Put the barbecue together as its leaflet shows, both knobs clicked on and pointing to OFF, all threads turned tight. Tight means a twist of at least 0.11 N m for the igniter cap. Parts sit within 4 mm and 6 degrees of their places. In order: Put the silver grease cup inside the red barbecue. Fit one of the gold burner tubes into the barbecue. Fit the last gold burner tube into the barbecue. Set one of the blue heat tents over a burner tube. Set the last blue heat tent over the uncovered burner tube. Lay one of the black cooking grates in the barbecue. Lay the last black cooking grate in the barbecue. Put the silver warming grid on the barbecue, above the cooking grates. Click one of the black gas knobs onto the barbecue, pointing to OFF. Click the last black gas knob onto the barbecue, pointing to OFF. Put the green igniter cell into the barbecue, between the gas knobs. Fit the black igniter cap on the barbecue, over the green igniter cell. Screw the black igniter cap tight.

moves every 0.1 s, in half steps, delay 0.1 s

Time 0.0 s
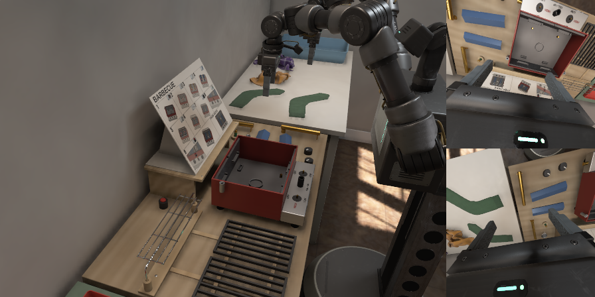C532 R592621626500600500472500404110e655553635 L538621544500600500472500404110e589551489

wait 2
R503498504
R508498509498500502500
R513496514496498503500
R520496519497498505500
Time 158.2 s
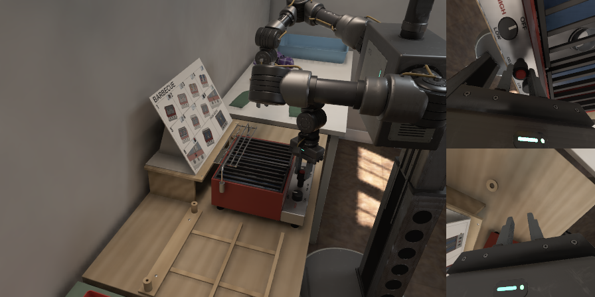C532 R542668607500600500592500540028e577572649 L568685503499600500451500587031e528587469

Re500500498 L502500500500622500500e500494500
L502500500500620500500
L502500500500620500500
L502500500500620500500
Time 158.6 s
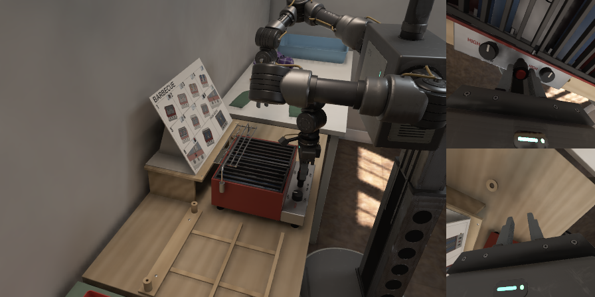C532 R542668607500600500592500540028e577572649 L568685503500600500532500595031e528586469

L502500500500622500500e501494504
L502500500500620500500
L502500500500620500500
L502500500500620500500
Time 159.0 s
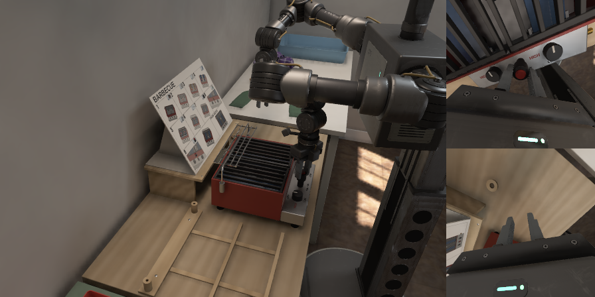C532 R542668607500600500592500540028e577572649 L568685503500600500591500541031e528586469

L502500500500622500500e501494504
L502500500500620500500
L502500500500622500500
L502500500500620500500
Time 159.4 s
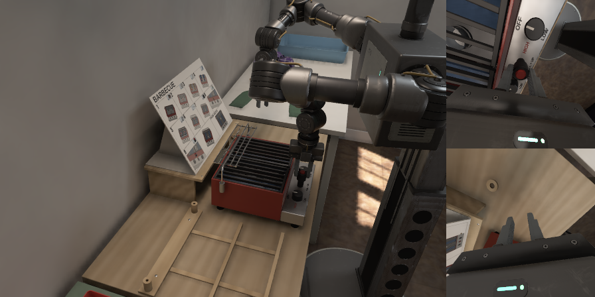C532 R542668607500600500592500540028e577572649 L568685503500600500591500459031e528585469

L502500500500620500500
L502500500500620500500e501496508
L502500500500620500500
L502500500500620500500
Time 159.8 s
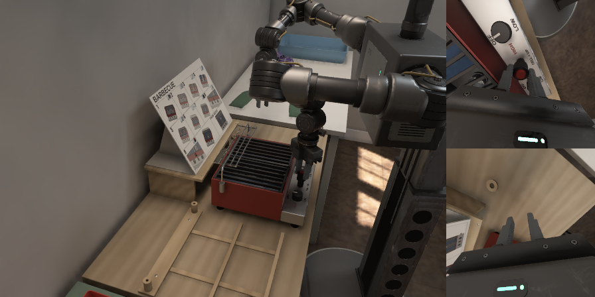C532 R542668607500600500592500540028e577571649 L568685503500600500531500405031e528584470

L502500500500618500500
L502500500500608500500
L502500500500588500500e504494509
L504500499500554500500
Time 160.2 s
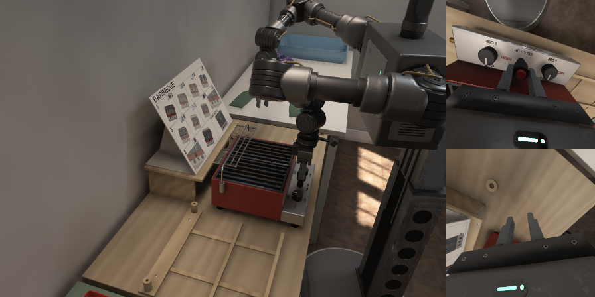C532 R542668607500600500592500540028e577572649 L568685503500600500459500409031e528584470

L502500500500522500500
hold
hold
L502500500500498500510
L504500499500500500508
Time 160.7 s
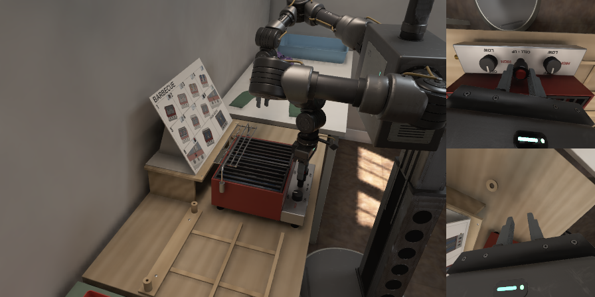C532 R542668607500600500592500540028e577572649 L568685503500600500450500413031e528583471

hold
hold
L500498500500494500500
L498500500500466500500
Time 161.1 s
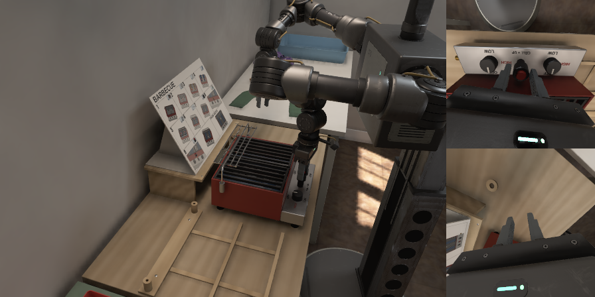C532 R542668607500600500592500540028e577572649 L569685503500600500450500413039e528583471

L498500500500434500500
L500500500500406500500
L500500500500390500500
Re500500502 L500500498500382502500e500502498
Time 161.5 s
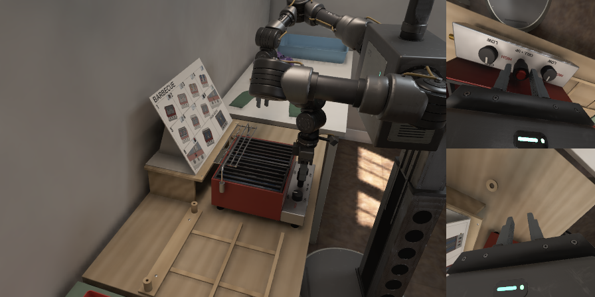C532 R542668607500600500592500540028e577572649 L569685503500600500497500400039e528585470

L500500498500380502500
L502500500500380500500
Re500498500 L500500502500380500500e500502498
L500500500500380500500
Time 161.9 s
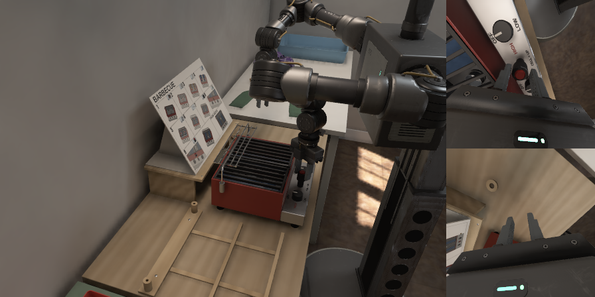C532 R542668608500600500592500540028e577572649 L569685503500600500572500430039e528585470

L500500498500380500500
Re500500500 L500500500500380500500e500500498
L500498500500380502500
L500498500500380502500
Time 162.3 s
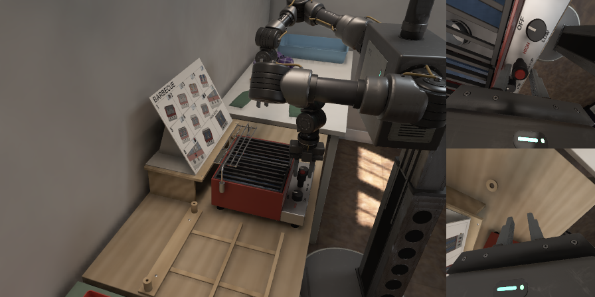C532 R542668607500600500592500540028e577572649 L568685503500600500600500507039e528585470

L500500500500380500500
L500500500500380500500
L500500500500380500500e498502500
L502500500500380500500
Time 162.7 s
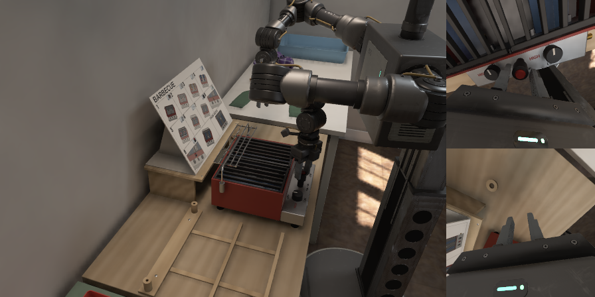C532 R542668607500600500592500540028e577572649 L568685503500600500562500578039e528587469

L500500500500382500500
L500500500500380500500e498502498
L500500498500380500500
L500500498500378500500
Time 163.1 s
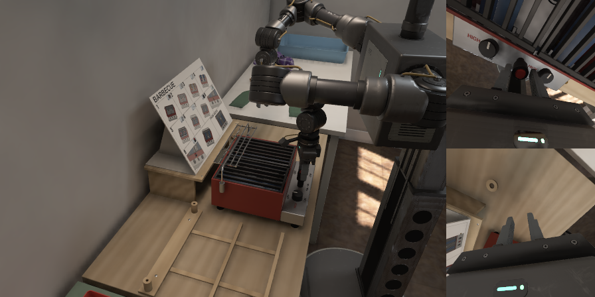C532 R542668607500600500592500540028e577572649 L568685503500600500484500599039e528587469

L500500500500382500500
L500500500500394500500e500498502
L500500500500414500500
L502500500500448500500
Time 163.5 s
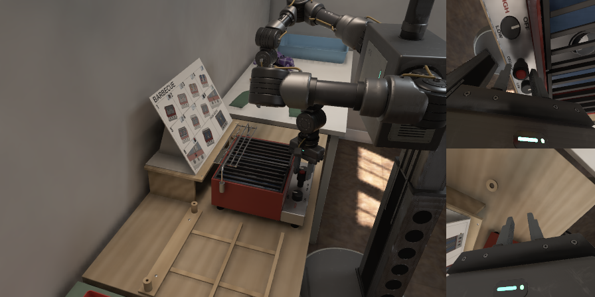C532 R542668607500600500592500540028e577572649 L568685503500600500420500560039e528587468

L502500500500478500500
hold
L500500500500500500481
hold
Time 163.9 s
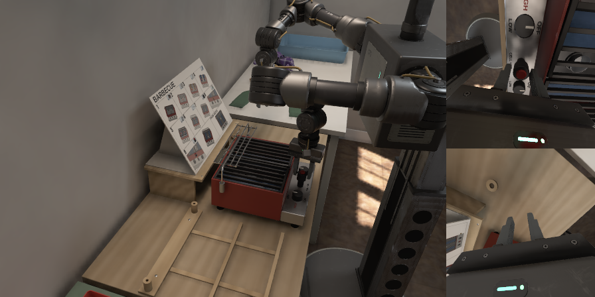C532 R542668607500600500592500540028e577572649 L569685503500600500411500546039e528588468

hold
hold
L502500500500506500500
L502500500500532500500
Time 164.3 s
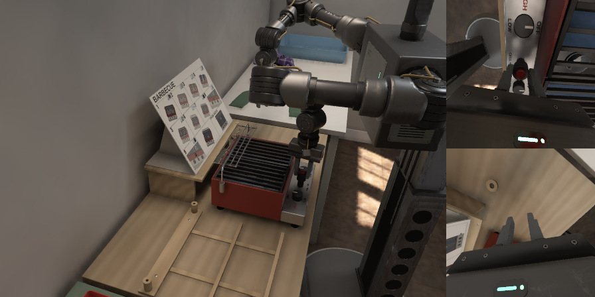C532 R542668607500600500592500540028e577572649 L568685503500600500411500546031e528588469

L502500500500564500500
L502500500500594500500
L502500500500610500500
Re500500502 L502500500500620500500e501492504
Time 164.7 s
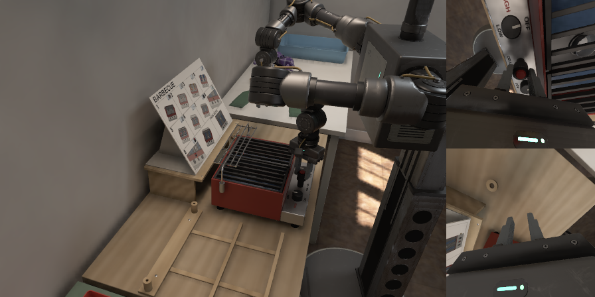C532 R542668607500600500592500540028e577572649 L568685503500600500443500582031e528588468

L502500500500620500500
L502500500500622500500
L500500500500620500500
L500500500500620500500
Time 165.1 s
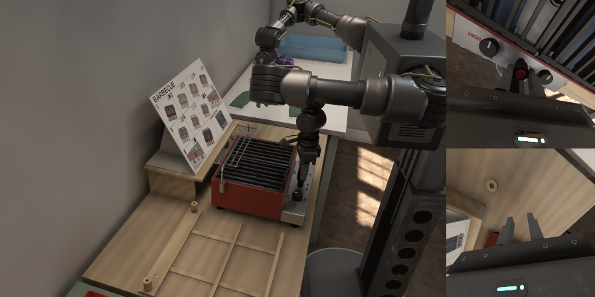C532 R542668607500600500592500540028e577572649 L568685503500600500523500597031e528587469

L500500500500620500500e501492506
L502500500500622500500
L502500500500620500500
L502500502500620500500
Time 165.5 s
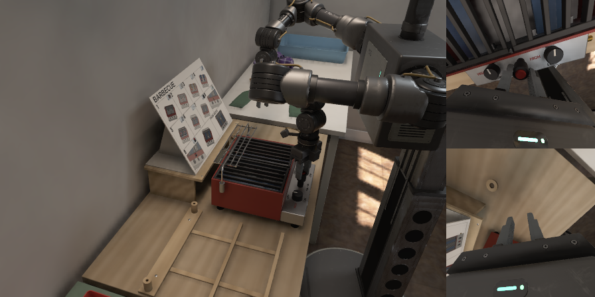C532 R542668607500600500592500540028e577572649 L568685503500600500587500549031e528586469

L502500502500620500500
L502500502500620500500e501494504
L502500502500620500500
L502500502500620500500
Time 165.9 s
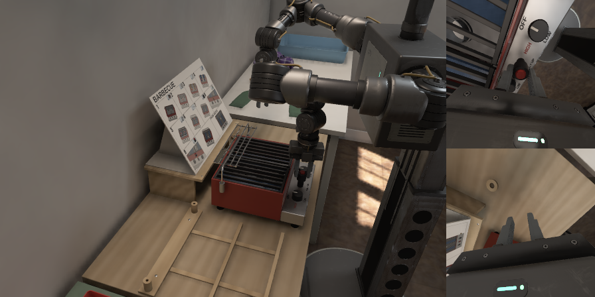C532 R542668607500600500592500540028e577572649 L568685503500600500595500468031e528585470

L502500502500620500500
L502500502500622500500e501496504
L504500501500622500500
L504500501500620500500
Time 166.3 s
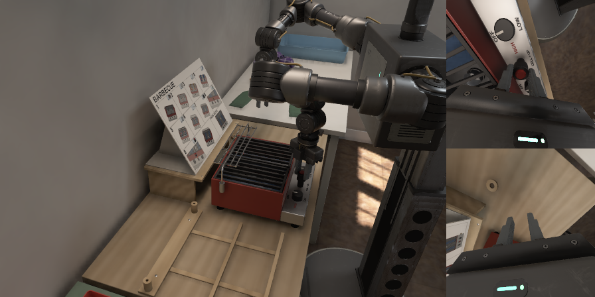C532 R542668607500600500592500540028e577572649 L568685503500600500540500408031e528585470

L504500499500618500500e500496502
L504500499500608500500
L504500499500588500500
L504500499500554500500
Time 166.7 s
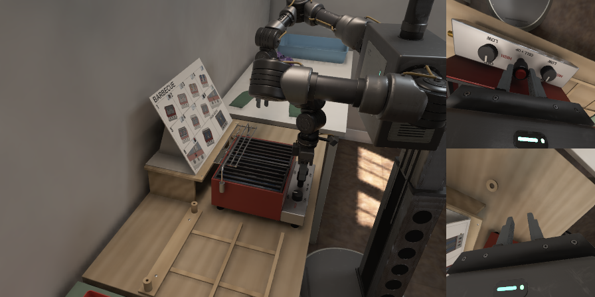C532 R542668608500600500592500540028e577572649 L568685503499600500465500406031e528584471

L504500499500522500500
hold
hold
L502500500
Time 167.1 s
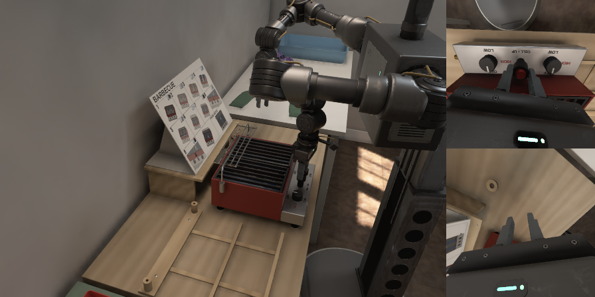C532 R542668607500600500592500540028e577572649 L568685503499600500450500413031e528584471

hold
hold
hold
L500500500500500500500
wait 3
L500500500500500500510
L500500500500500500508
hold
hold
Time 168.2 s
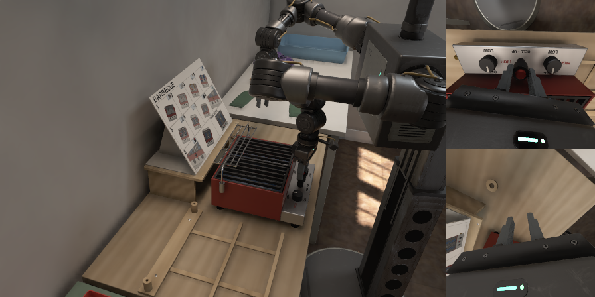C532 R542668607500600500592500540028e577572649 L568685503499600500450500414039e528584471

hold
L502500500500478500500
L504500499500446500500
L504498499502416500500
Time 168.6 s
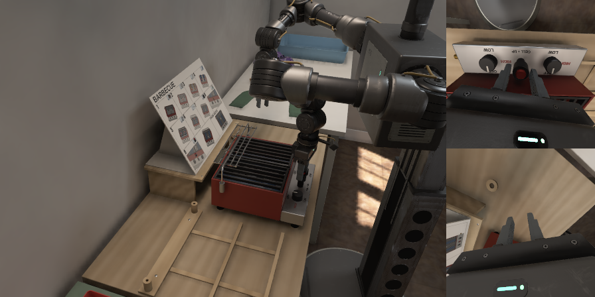C532 R542668607500600500592500540028e577572649 L568685503499600500459500409039e528585471

L502498500502396500500
Re500500500 L500500498500384500500e499500496
L500500498500380498500
L500500500500378500500
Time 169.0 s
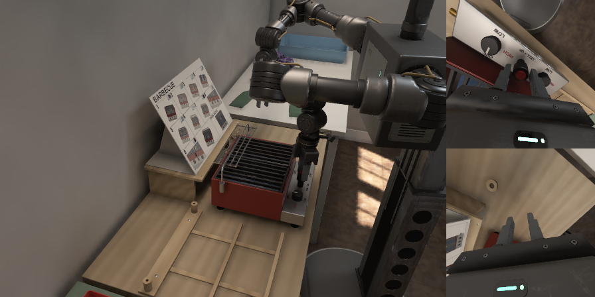C532 R542668607500600500592500540028e577572649 L569685503500600500529500404039e528585470

L500500500500380500500
L500500500500380500500e500502500
L500500500500380500500
L500500500500380500500
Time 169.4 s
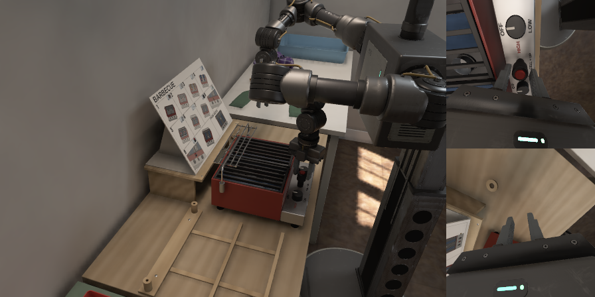C532 R542668607500600500592500540028e577572649 L569685503500600500590500457039e528586469

L500500500500380500500
L500500500500380500500e502500502
L500500500500380500500
L500500500500380500500
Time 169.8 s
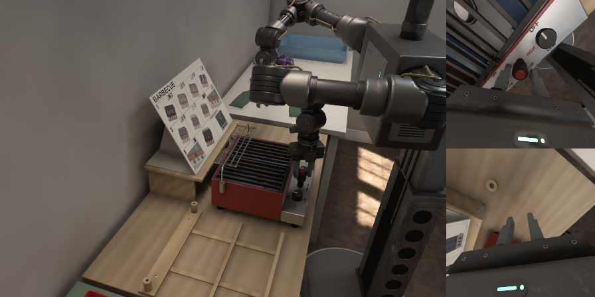C532 R542668607500600500592500540028e577572649 L568685503500600500592500538039e528587469

L502500500500380500500
L502500500500380500500
L500500498500380500500e502498502
L500500498500380500500
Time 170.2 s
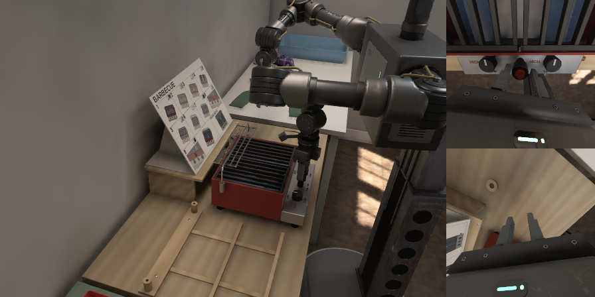C532 R542668607500600500592500540028e577572649 L569685503500600500534500594039e528588468

L500500500500380500500
L500500500500380500500
L500498500498380500500
L500500500500388500500
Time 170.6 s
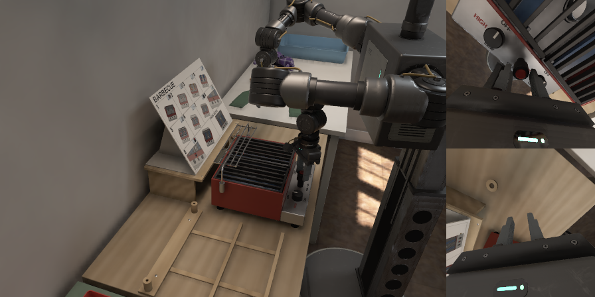C532 R542668607500600500592500540028e577572649 L568685503500600500454500589039e528589468

Re500500498 L502500500500402500500e500498502
L500500500500432500500
L500498500500468500500
L500498500500490500500
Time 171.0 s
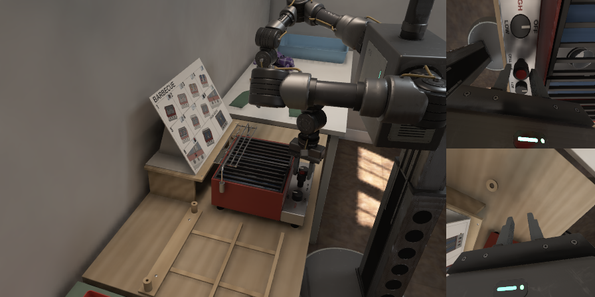C532 R542668607500600500592500540028e577572649 L569685503500600500412500548039e528588468

L500500500500498500481
hold
hold
hold
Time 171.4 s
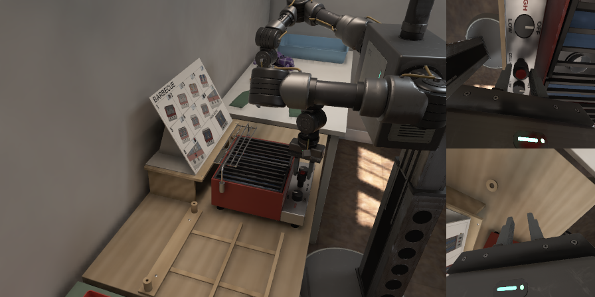C532 R542668607500600500592500540028e577572649 L568685503500600500411500546031e528588468

L502500500500502500500
L502500500500522500500
L502500500500552500500
L502500500500582500500
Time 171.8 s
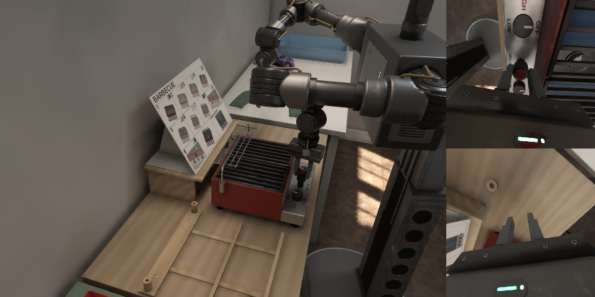C532 R542668607500600500592500540028e577572649 L568685503500600500416500555031e528588468

L502500500500604500500
L502500500500616500500e500494500
L502500500500620500500
L502500500500620500500
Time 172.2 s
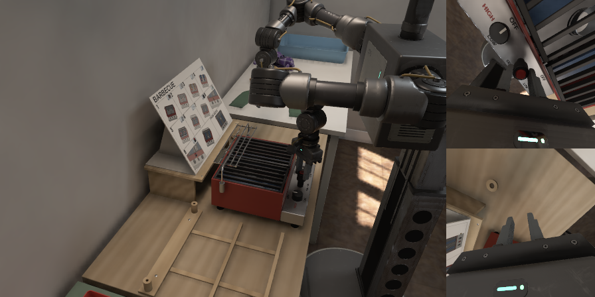C532 R542668607500600500592500540028e577572649 L568685503500600500473500596031e528588469

L502500500500620500500
Re500502500 L500500500500622500500e501494504
L500500500500622500500
L502500500500622500500
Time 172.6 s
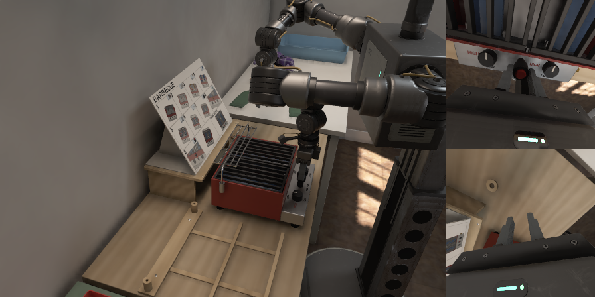C532 R542668607500600500592500540028e577572649 L568685503500600500553500585031e528587469

L502500500500620500500
L502500502500620500500
L502500502500620500500e501492506
L502500502500620500500
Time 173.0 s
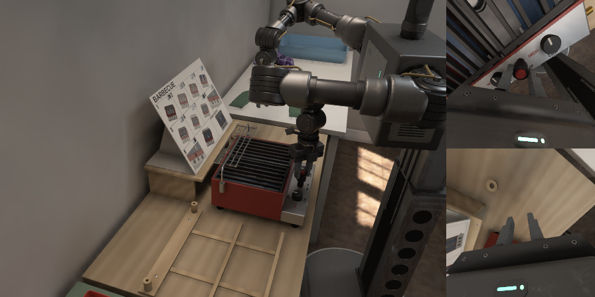C532 R542668607500600500592500540028e577572649 L568685503500600500598500517031e528587469

L502500502500620500500
L502500502500620500500
L502500502500622500500
L502500502500620500500e501496504
